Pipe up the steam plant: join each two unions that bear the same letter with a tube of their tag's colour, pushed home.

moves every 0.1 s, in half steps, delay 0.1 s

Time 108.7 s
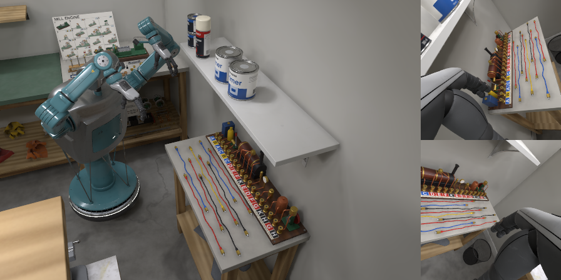C540 R427688516500600500583500444096t515488623i521606624m504606625e354680499 L448690607500600500417500556096t515512623i521394624m504394625e449689673

hold
Lm500502500
Li498500500m500519499
Li496500500m500544485
Li495500500m501556462
Lm502543456
Li498500500m502519468
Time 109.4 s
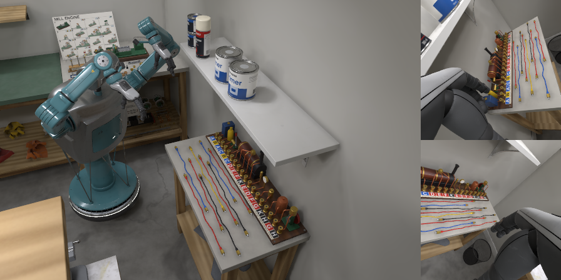C540 R427688516500600500583500444096t515488623i521606624m504606625e354680499 L448690607500600500417500556074t515512623i517395624m505452592e449689673

hold
Lm500502493
Lm500500495
Rm500498500
Ri498500500m500481499
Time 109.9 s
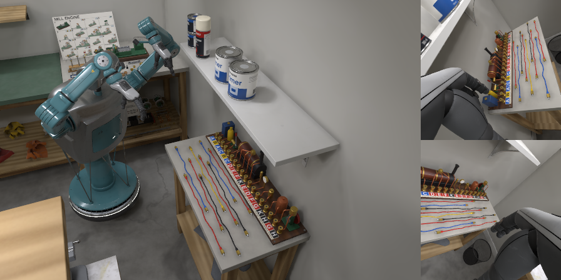C540 R427688516500600500583500444096t515488623i521606624m504606625e354680499 L448690607500600500417500556072t515512623i516395624m506456575e449689673

Ri496500500m500456485
Ri495500500m501444462
Rm502457456
Ri498500500m502481468
hold
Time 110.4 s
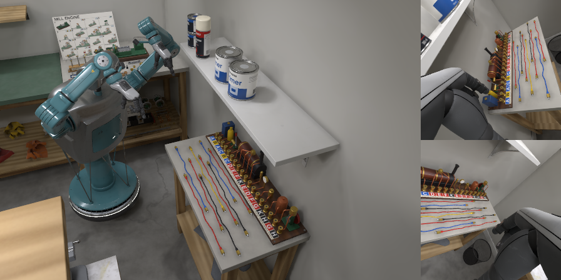C540 R427688516500600500583500444071t515488623i516604624m506544582e354680499 L448690607500600500417500556072t515512623i516395624m506456575e449689673

Rm501498493
Rm500500495
R499496501 L499496501
R499488501e508498500 L499488501e496490502
R497476503e511494500 L496478502e494480503
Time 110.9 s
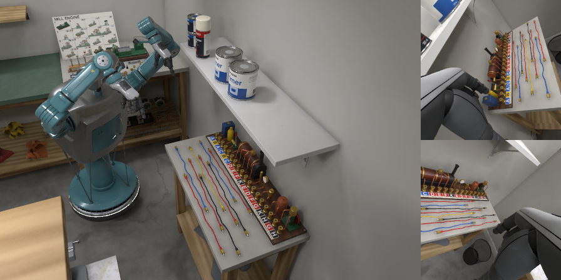C540 R426687516500600500583500444072t515488623i516605624m506544575e354680499 L448689608500600500417500556072t515512623i516395624m506456575e448689673

R496468502499500499500e509484503 L496468502499500499500e493470504
R496460502e507476507 L497460503e492464503
R499452501e507470513 L499452501e491458497
R499444501e509464520 L499444501e490454493
R500450500e503464517 L500450500e490456496
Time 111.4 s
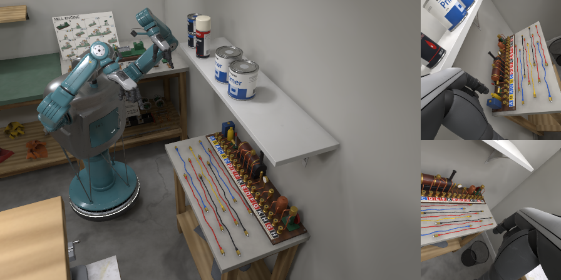C540 R425674517501600500583499444072t515488623i516605624m506544575e357673502 L447676608501600499417501556072t515512623i516395624m506456575e446677672

R500458500e500464514 L500458500e492460500
R500460500e499466513 L500460500e493462502
R500458500e499466513 L500458500e493462499
R500460500e499466513 L500460500e493462502
R500458500e499464513 L500460500e492462500
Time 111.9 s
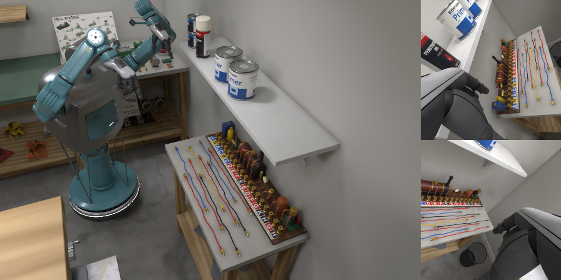C540 R425663517501600499583499444072t515488623i516605624m506544575e357663506 L447665608501600499417501556072t515512623i516395624m506456575e444667672

R500460500e499464513 L500460500e494462500
R500458500e498462514 L500458500e493460499
R501460499e497464511 L500460500e492462500
R501458499e499464513 L500458500e493462499
R503458500e500462514 L501456499e493460499
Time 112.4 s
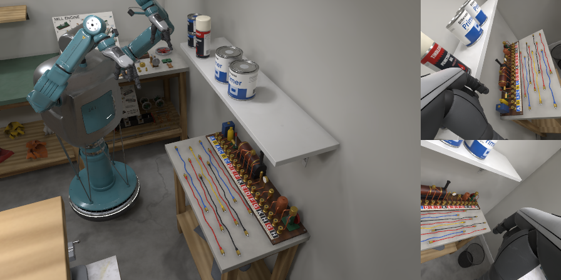C540 R425652517501600499583499444072t515488623i516605624m506544575e356653510 L447654608501600499417501556072t515512623i516395624m506456575e442656672

R501458501e498462514 L501458499e492458500
R500460500e499462513 L500460500e492460500
R501460499e499464513 L501460499e493462499
R501460499e500464514 L501460499e494462497
R501460499e500464514 L501460499e494462497
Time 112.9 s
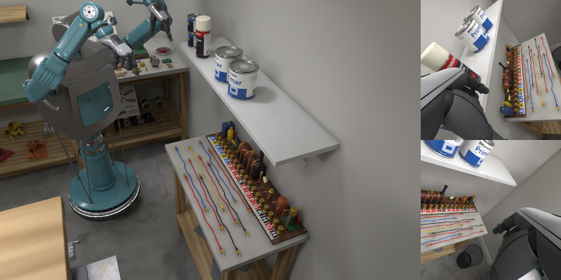C540 R426641517501600500583499444072t515488623i516605624m506544575e356643514 L448643608500600500417501556072t515512623i516395624m506456575e440646672

R501460499e502464516 L503460500e494462497
R501462499e502466516 L503460500e494462497
R503468500e503470511 L501466499e496466499
R503470500500500500500e503472508 L501470499e496466502
R501476499e504476504 L501476499501500501500e499470504
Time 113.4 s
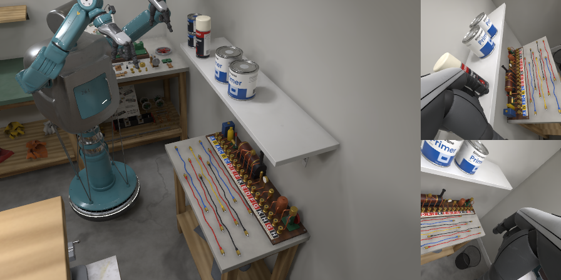C540 R426631517500600500583499444072t515488623i516605624m506544575e357634517 L448633608500600500417501556072t515512623i516395624m506456575e438636672

R501484499e506488503 L503484500e499480501
Re509500503
R504502498501500501500
L501498499
hold
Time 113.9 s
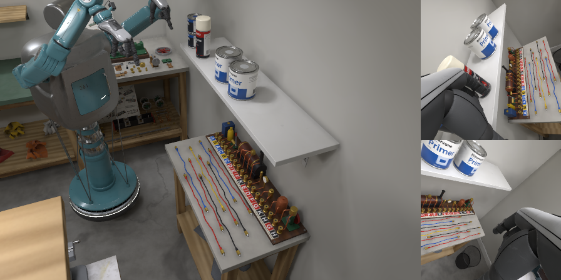C540 R427630516500600500583500444072t515488623i516605624m506544575e358634518 L449631607500600500417500556072t515512623i516395624m506456575e438634672

R497496500
R497500497t500503501i499498501 L500502500t500497501i500502501
R497510480500494500500t500508501i499492501 L501512496500508500500t500492501i499508501
R493522461501486501500t500511501i500488501e482518464 L501524490500516503500t500489501i499511501e506514511
R488536437503480500500t500512500i500489500 L500540483502526504500t500488501i500512501e510524515
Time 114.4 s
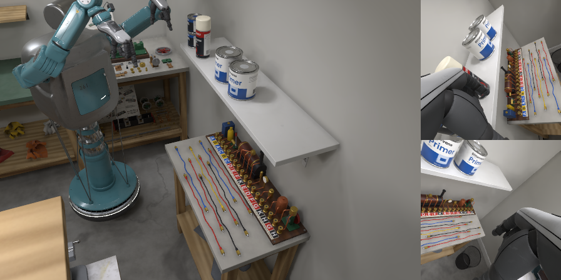C540 R426632512499600500585501448060t515495624i515597626m506544575e357635514 L449634607499600500421499561061t515505624i515402625m506456575e439635673

R482548417504474498500t500510498i500493499 L499552480500534506500t500490498i500513492
R475562404503468497500t500511492i500492491 L497564477497542506500t500489492i500513487
R468572400498466496500t500513483i500488483 L495568476496546504500t500488484i501512483
R459578404497466494500t500510484i501489483 L490568479494546503500t500490485i501509489
R452580408496466493500t500509489i501491489 L485568481492546503500t500491489i501510495
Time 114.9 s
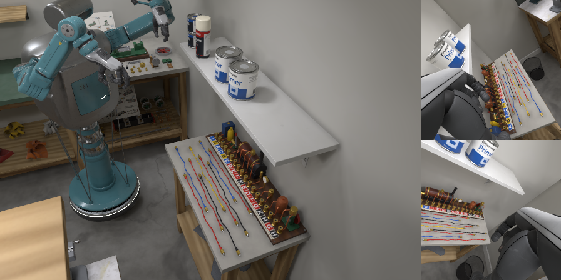C540 R420647491502600501596499471034t516513614i515580614m506544575e348648499 L448649601496600500445498584034t516488614i516422611m506456575e443645676

R445584412493466490500t501511496i502490497 L480568481489546503500t501489495i501510499
R440586421488466489500t501511499i501489500 L475566482486546503500t501490498i501506500
R433588428486464489500t500506500i500498500e404576462 L470566482482548502500t502489499i501505500
R426590436481464488500t501509497i502491496m500500497 L464564483477548501500t500499500i500503499e494554538
R419590448478464485500t500497500i500497500m500499500 L456564483470550499500t500494497i502511495m500500497
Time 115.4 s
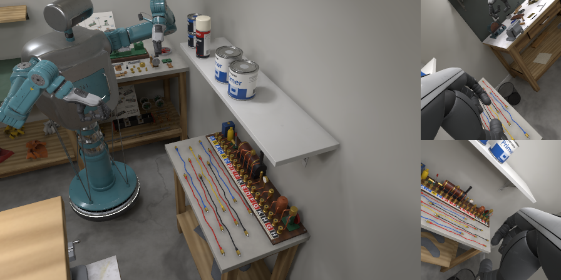C540 R402672467514599491599487507014t517527606i517568607m506544574e321674483 L440668595492599488490512599013t517473607i517433608m506456574e445663685

R417588460473462482500t500499500m500500501 L449560482466550498500t499504500i500502500m500501500
R420580477468462481500t500499501m500500501 L443554482459546497500t501498500i500500501m500500501
R426572491466464481500t501503500 L440544479453542497500t501499500i500501501m500500501
R439562509466466481500i501497499 L441532478448536497500t501488496i502511495m500500498
R452552521466468481500t501512496i502487494m500500498e381468533 L443520476445528497500t500498500i500499500m500499500
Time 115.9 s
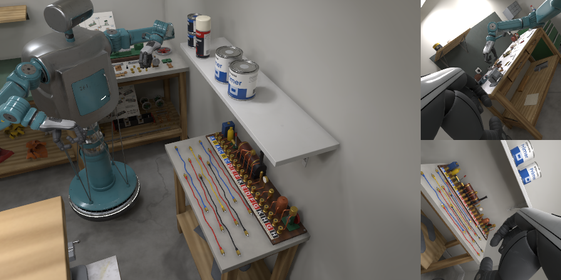C540 R383692462536589472587478544011t517528606i518565608m506544574e287685486 L424681589483588455529548583007t518470605i518440606m506457574e441677695

R470544532465470478500t500501500i500499500m500500501 L451508476441518499500m500500501
R486538541467474477500i499503501m500500501 L461498477436508500500
R501536545470480477500 L478490477438496502500
R510532542472486477500 L498484476441482504500
R515532539478494477500 L519486480446470507500
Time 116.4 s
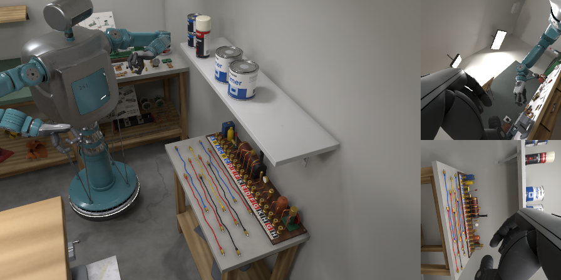C540 R381701472560568458571479567009t517530606i518564607m506544574e268665494 L416678581482551416531584545009t517470606i518436607m506457574e435692700

R519532535482500478500 L536490485452460510500
R521534531487506479500 L552500492461452512500
R521534528490512479500 L566514497471446514500
R516536524492516482500 L575530502479442516500
R513538518497520486500e515516490 L578542508486440517500
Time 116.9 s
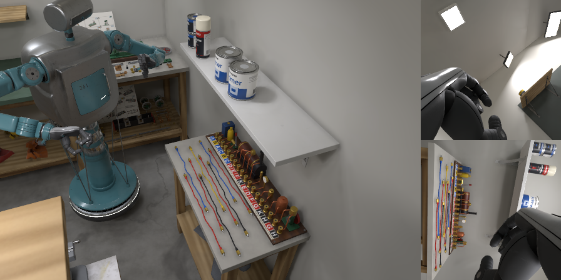C540 R386709479568550446571473565009t517529606i518564607m506544574e269669493 L432679579520521404506597523009t517470606i518436607m506457574e423716698

R507542513503526489500 L578560513498440520500
R503548508504530490500 L576576519506440522500
R496550504506532494500 L566590524513442524500e477528492
R490552505508534497500 L556602525520446525500e473534485
R485558507511534500500 L542612526526450528500
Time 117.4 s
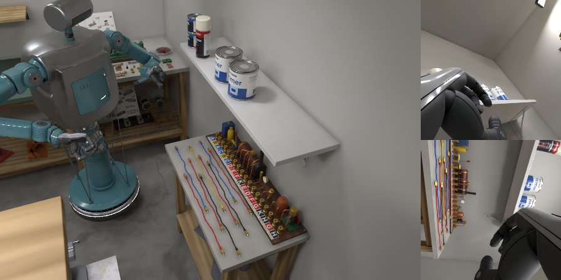C540 R386722481554549431584466542010t517529606i518564607m506544574e271683492 L453700585560535429474594524009t517470606i518436607m506457574e415724696

R479560508514534502500 L529618528530454529500
R475562509516536504500 L511622527535458530500
R472566512517538505500 L495622526536464532500
R469568518521538506500 L479620525541470533500
R465570522524538509500 L468616522542474534500
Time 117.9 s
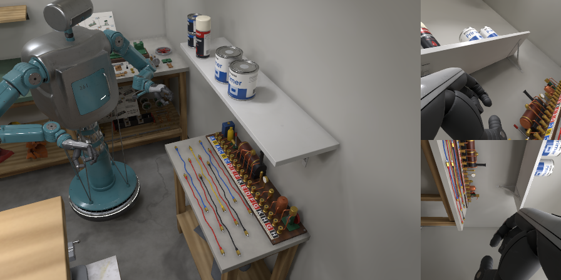C540 R378740484528561426593465506010t517529606i518564607m506544574e273702497 L455733593565570469440572536009t517470606i518435607m506457574e408733689

R461572529526538511500e509570534 L452610518545478534500
R459572538527538512500e510572539 L438606516545484534500
R456574549531538513500 L424598513546490536500
R456574558534538516500 L413588511546494536500
R459568563534538516500 L408574507546498533500e449532443
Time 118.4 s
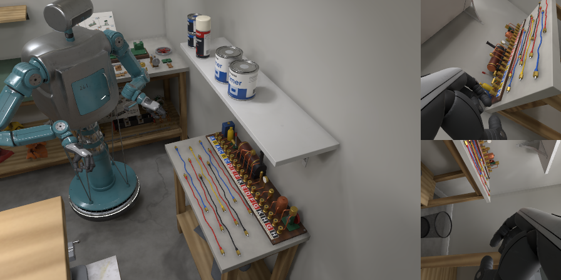C540 R365760496496581442592480466010t517529606i518564607m506544574e276720507 L436762599541591510418531549009t517470606i518435607m506457574e398742678

R462560566534534516500 L410558502542500531500e429532444
R469548559529526513500e509552558 L425540501533502526500e425524451
R477534547521520509500e503548564 L442524500525504518500e440514465
R488518527511512505500e501530542 L469512501513504510500e466508481
Re502510516
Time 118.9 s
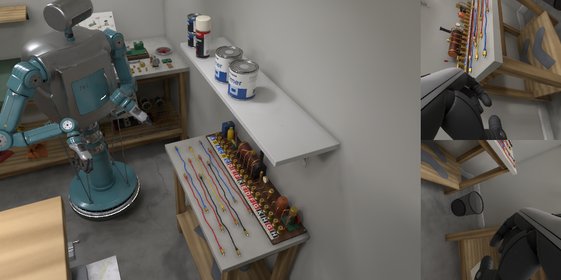C540 R358771510477591465583499444010t517529606i518564607m506544574e278732521 L418771600524591535417501555009t517470606i518435607m506457574e383748667

hold
hold
hold
B503497504
B507491511
B513485520
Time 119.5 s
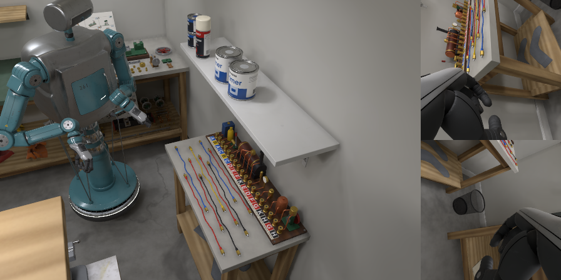C540 R359771509477590464583499444010t517529606i518564607m506544574e280732518 L418771600523591535416501554009t517470606i518435607m506457574e382748666

B518479527
B523473534
B528469541
B532464548
B535460553
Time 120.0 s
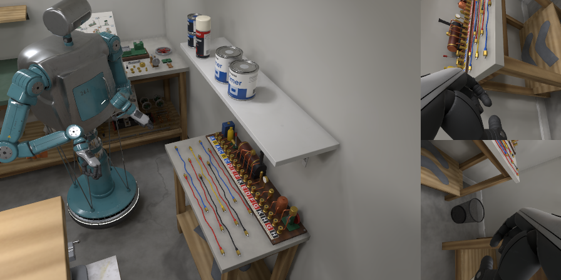C540 R375771495482590461590499456010t517529606i518564607m506544574e298732492 L422771593519591537410501543009t517470606i518435607m506457574e378748653

B539457558
R500500500 B542455561
B544453564
B546451567
B547450568
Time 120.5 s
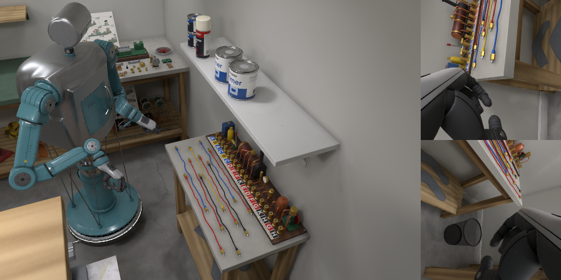C540 R409771476491590458598499478010t517529606i518564607m506544574e336732454 L432771583509591541402501521009t517470606i518435607m506457574e375748629

B546450568
L500500500 B546450567
B545452566
L500500500501500501500 B543454563
B540456560
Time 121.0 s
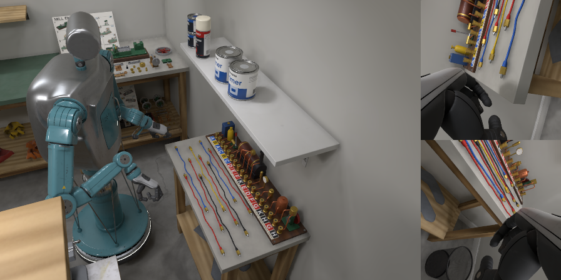C540 R451771465502591458600499504010t517529606i518564607m506544574e386732425 L446771573498591542400500495009t517470606i518435607m506457574e378748604

B537459555
B534462550
B530467544
B525472538
B520477531
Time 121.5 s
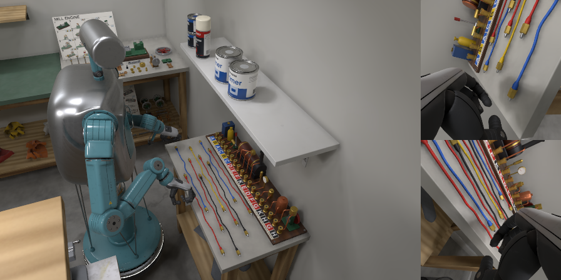C540 R484772464510591459597500524010t517529606i518564607m506544574e426732412 L457771569489591541403500475009t517470606i518435607m506457574e385748587

B515482523
B510488516
B505494508
B501495502
B499487502
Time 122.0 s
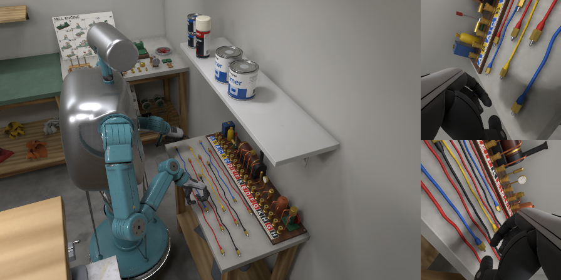C540 R495771465513590460595500530010t517529606i518564607m506544574e438732409 L461771569487591540405500468009t517470606i518435607m506457574e387748582

B499474504
B499462507
B500452509
B500445510
L501500499 B499440510
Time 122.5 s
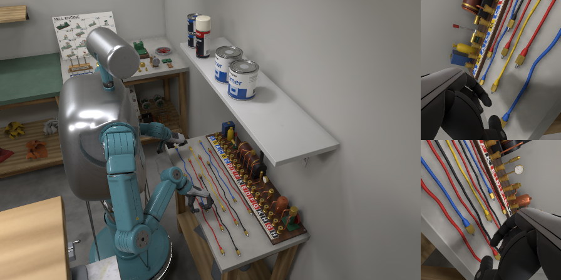C540 R501771450514590460595499532010t517529606i518564607m506544574e447732390 L465771552486591540406500466009t517470606i518435607m506457574e392748561

B499438511
B500439511
B500444510
B499450509
B499459508
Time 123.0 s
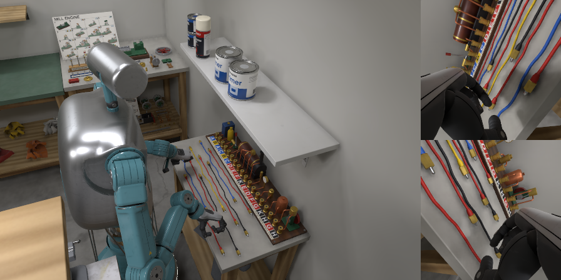C540 R514772422516591461593499536010t517529606i518564607m506544574e461732361 L474771523484591539407500463009t517470606i518435607m506457574e399748529

B500469506
B500482503
B500494501
hold
hold
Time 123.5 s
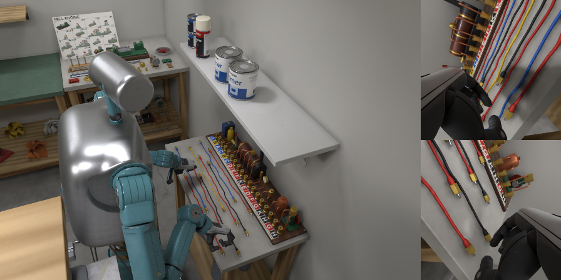C540 R518771413517591461593499538010t517529606i518564607m506544574e465732353 L477771513483591539408500461009t517470606i518435607m506457574e402748521

hold
hold
hold
R500502503 L500504500
R500518508500498500500 L506524494500502500500t500499500
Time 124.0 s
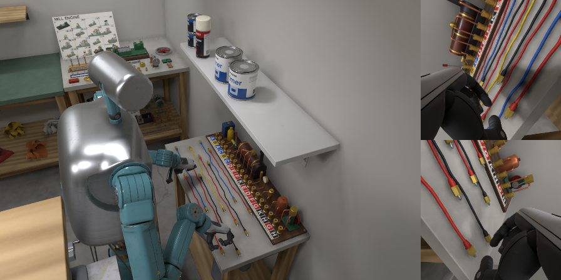C540 R518771413517590461593499538010t517529606i518564607m506544574e465732353 L476771513484591539408500461009t517470606i518435607m506457574e402748521

R500532514 L508544491500504500500t501493498i501506498m500500498
R502538516501498501500 L507544493500504500500t500498500i500502500m500500499
R500536511 L503534497t500496499i500504499
R500528506500498500500 L494520497500494500500t501487494i502512494m500500498
R499522501 L489512495500488500500t500501500i500501500m500500501
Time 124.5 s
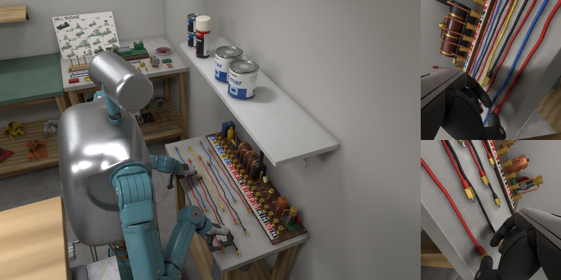C540 R519780416516591461592500539010t517529606i518564607m506544574e464734356 L478781512484590540407500463003t518466605i518439606m506457573e400748520

R499516501 L491510495499490499500t501494497i501508497m500500499
R500512500 L496514499t500505503i499496503m500500502
R500508500 L499510501500498500500t500505503i499496503
Ri500501501
Lt500505503i499495503
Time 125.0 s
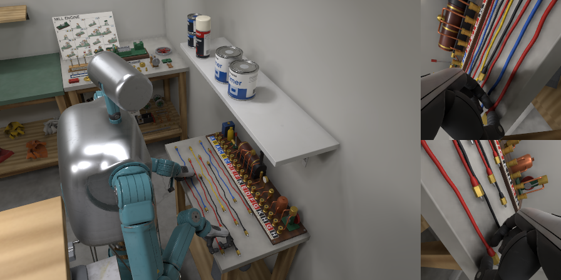C540 R519782416517591461592499539009t517529606i518564607m506544574e464735356 L476782511483591538410501457001t518465605i518441606m506457574e400748519

Lt500505503
Rt501500501i500501502 Li499495504
Lt500504502i499497503
R500504500t500504501i500496501 Lt500498501i500503502
R500502500t500505501 L499504504t500497500i500504501
Rt500505500i500495500 Li500504501
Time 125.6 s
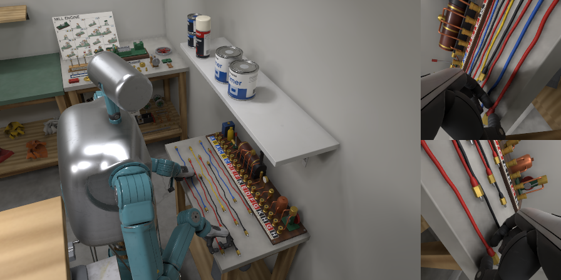C540 R519782416517591462592499539007t517531606i518563608m506543574e464735356 L476782511483591538410501457003t517467606i518441608m506457574e400748519

Ri501495500 Lt500497500i500505500
L496504502t500500499i500501499
Rt500501500i500496501 Lt501497498i501504498m500500498
Rt500502500i500496501 Lt501494497i501506497m500500497
Ri500495500 Lt501494497m500500497
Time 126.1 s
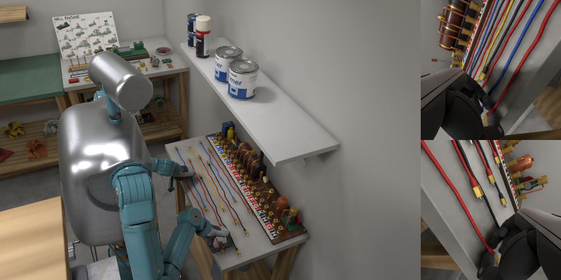C540 R519782416517591462592499539001t517535607i518558608m506543574e464735356 L476782511482591538410501457000t518465606i519444607m506457573e400748519

Rt500500499i500499499 Lt501494497i501506497m500500497
Rt501502497i501497497m500500497 Lm500500497
Rt501505496i501495496 Li501507497m500500497
Rm500500497 Lm500500497
R499496499t501507497i501494498m500500497 L499498501
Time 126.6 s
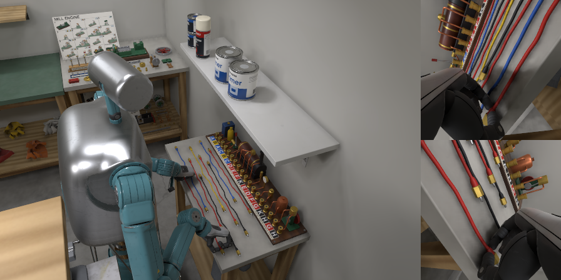C540 R519782416517591461592499539000t517535605i519556606m506544572e464735356 L476782511482591538410501457000t518464606i519444607m507457569e400748519

R499488499t501506498m500500497 L499490501m500500497
R503478500501500499500t501504499i501496499m500500497 L501480501501500499500i501506497m500500497
R506474503501500496500t500501500i500498499m500500497 L506472503503500494500t500496498i501504498m500500497
R510468504504500490500m500500497 L510466504504500490500t500498499i501502499m500499498
R514462505505500486500m500500497 L513462507507500487500
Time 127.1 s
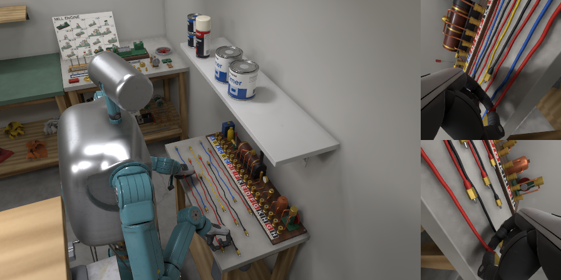C540 R519778416519591462592497539000t518536606i519556607m506544567e465734355 L477777512485591539410503457000t518465606i519445607m507456564e400748519

R519458507507500481500m500501498 L517458505508500483500i500502499m500499501
R521456509509500479500 L520458508509500479500
R521462509509500476500 L521462509509500476500
R520468508508500477500 L521466509508500477500
R514480505507500484500 L516478507507500484500
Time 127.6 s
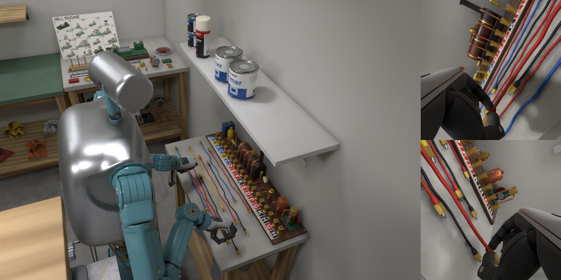C540 R525767419536588469590478538000t518535606i519556607m506545565e465733354 L482767514501589546412523458000t518465606i519444607m507455565e401748521

hold
R500498500 L500500500
hold
R500500500
hold
B501503500
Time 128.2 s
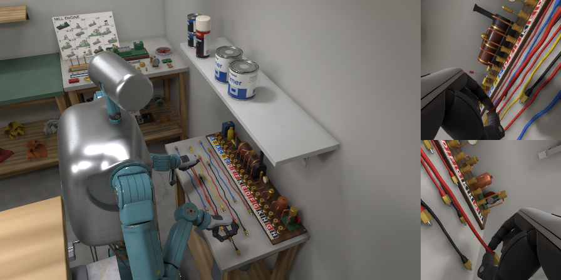C540 R526765419540587471588472538000t518535606i519556607m506545565e465733354 L484765515505588548413528458000t518465606i519444607m507455565e402748521

Ri501497499 B503512500
B506527500
B509540500
B511547499
B511546499
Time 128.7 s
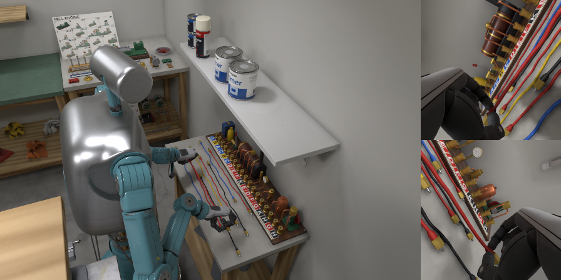C540 R524765436540587471588472538000t518535606i519556608m506545565e462733370 L481765531505588548413528458000t518465606i519444607m507455565e399748538

B509537500
B506522500
hold
hold
hold
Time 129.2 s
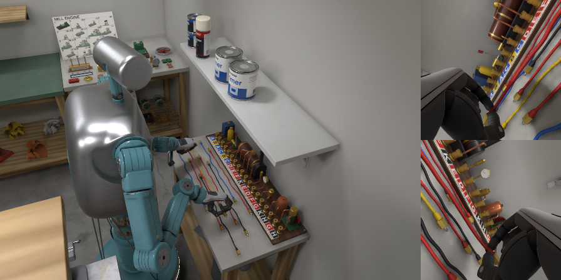C540 R522765447540587470588472538000t518535606i519556608m506545565e461733381 L480765542505588548413528459000t518465606i519444607m507455565e398748549

hold
hold
hold
R500498500501504496500 L501498499504490501500
R500496500507510490500t500503499i500496498 L504496501510480501500t499497499i501503498
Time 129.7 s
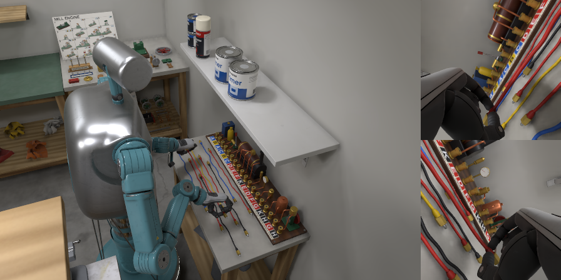C540 R522765446540587470588471537000t518535606i519556608m506545565e460733381 L480765542504587549414528456000t518465606i519444607m507455565e398748547

R501494501512516484500 L510494504517470497500i501504498
R506492503519520477500m500500499 L516494507521462490500m500500499
R513492507532524472500 L524496515522460477500
R522492512542524471500 L532496522522464463500t500495499i500505498
R526492516550522473500t500504499 L537496524516472451500t501494498i501506497m500500499
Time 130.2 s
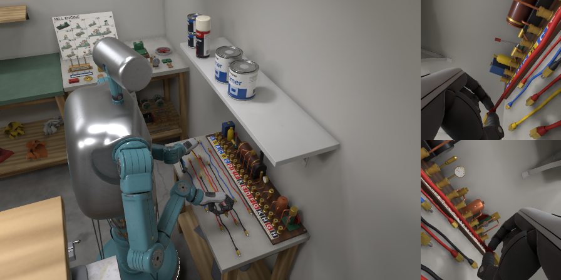C540 R526762449553583482585448510000t518535606i519555608m506545564e453737386 L485763545499578563438549439000t517465606i519445608m507455564e408748538

R527494520554518474500m500500499 L539496526510484443500e519498509
R529494525556514479500t500505498i501495497 L537498524503492439500t501493497i502507496e508498521
R529496530558512483500t500506498i501494497 L536496523498498438500t501492496i501508495e503498523
R529496536558510486500t501505498i501495497 L533494517493504438500t501493497i501507496e499500521
R528496540558510489500t501503499i501496498 L531494513488508437500t500496498i500505497m500499499e496500521
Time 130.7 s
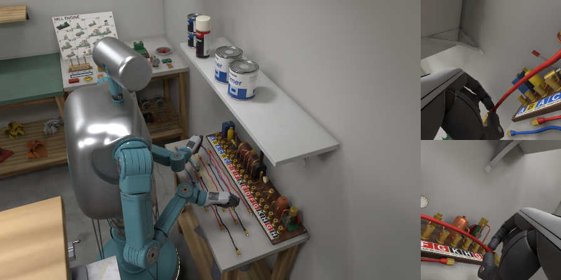C540 R534761457567573514573439469000t517536606i519555608m507545563e450741393 L496761551534568565477573436000t517465606i519445608m507455563e411748541

R525496546556508490500 L530492509484508438500i501504498e496498518
R524498550556508490500 L529492508480510440500e499498516
R524498553555508494500t500503499 L527490504476510441500t501496499m500501501e498498514
R523498557555510497500 L524488501473510444500i501504497e500500511
R524498564554510499500 L523486499467508447500e500500506
